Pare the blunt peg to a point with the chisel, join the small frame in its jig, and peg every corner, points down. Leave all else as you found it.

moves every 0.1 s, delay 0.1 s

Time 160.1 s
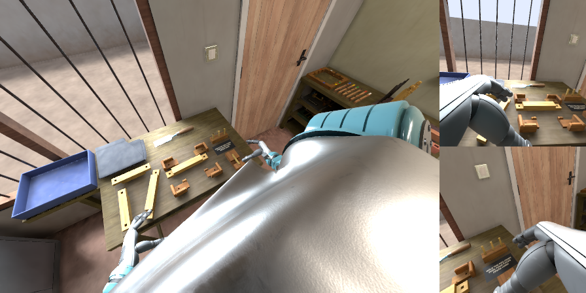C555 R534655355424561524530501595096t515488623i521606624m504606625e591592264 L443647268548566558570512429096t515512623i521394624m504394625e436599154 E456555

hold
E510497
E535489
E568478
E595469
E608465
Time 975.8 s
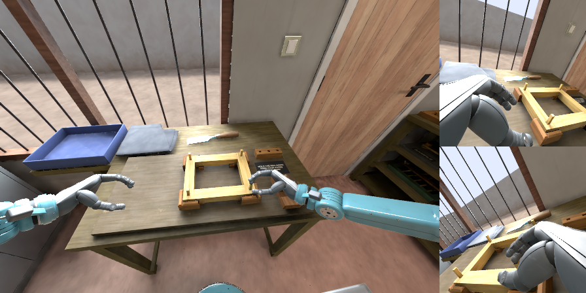C543 R530613322406532492491497600026t515526624i521568626m505566625e626565263 L430598305581558508510500401056t515489624i521418626m504418626e364536222 E491543

R503501499t500489500i500511500m495516501
R506489499497501497500t500484500i500515500m494523500
R509478500498502497500m495524500
R512471499499504497500m499512500
R516471497500506496500m503498500
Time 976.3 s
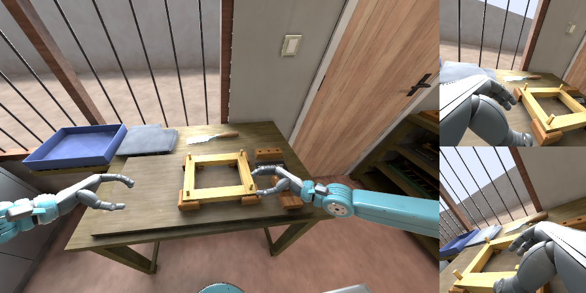C543 R533607321407536493493500600061t515511625i521583626m500591625e628560261 L430598305581558508510500401056t515489624i521418626m504418626e364536222 E491543

R521476495500507494500i500501500m504493500
R524481494500508493500m503494500
R527484495499510492500
R528486495499511492500
R526488496500510493500
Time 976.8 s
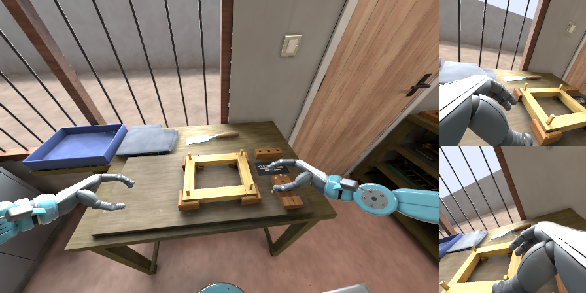C543 R545596319412547507508501600060t515509624i521584626m504585625e633541254 L430598305581558508510500401056t515489624i521418626m504418626e364536222 E491543

R519492497500507494500
R512495498499504496500
R506497499
R502499500500501500500
hold
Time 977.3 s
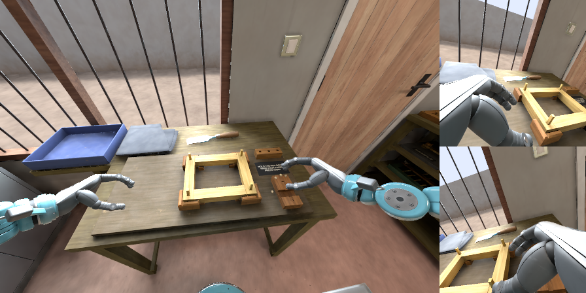C543 R553593318417553514517500599060t515509624i521584626m504585625e632526251 L430598305581558508510500401056t515489624i521418626m504418626e364536222 E491543

hold
hold
hold
hold
hold
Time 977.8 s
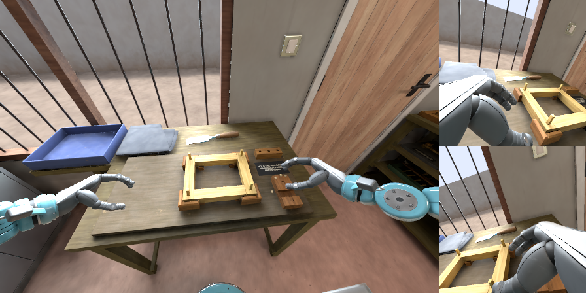C543 R553593318416553515517500598060t515509624i521584626m504585625e632526251 L430598305581558508510500401056t515489624i521418626m504418626e364536222 E491543

hold
hold
hold
hold
hold
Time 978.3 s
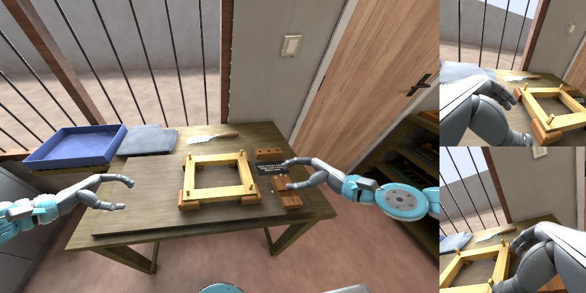C543 R553593318416553515517500598060t515509624i521584626m504585625e632526251 L430598305581558508510500401056t515489624i521418626m504418626e364536222 E491543

done
